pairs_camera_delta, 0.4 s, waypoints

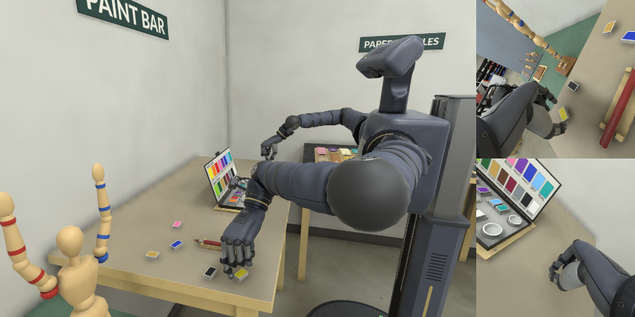R 149 11 1255, -4 96 28, -99 -7 8, 0, tips 14 37 123, 19 48 125, 6 44 68, -10 41 61, -21 40 55. L 4 249 577, 10 99 13, 70 -16 70, 27, tips 15 -17 124, 15 -76 126, 7 -43 74, -10 -40 66, -21 -39 60. Camera 433, -1 -96 -28

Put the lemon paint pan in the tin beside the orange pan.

R: position x=+0 y=+0 z=+0 thumb thumb_x=+1 thumb_y=+4 thumb_z=+0 index index_x=+0 index_y=+2 index_z=+0 middle middle_x=+0 middle_y=+0 middle_z=+0 ring ring_x=+0 ring_y=+0 ring_z=+0 little little_x=+0 little_y=+0 little_z=+0 | L: position x=+0 y=+14 z=+5 grip=-12 thumb thumb_x=+0 thumb_y=-7 thumb_z=+0 index index_x=+0 index_y=+12 index_z=-1 middle middle_x=+0 middle_y=+0 middle_z=+0 ring ring_x=+0 ring_y=+0 ring_z=+0 little little_x=+0 little_y=+0 little_z=+0
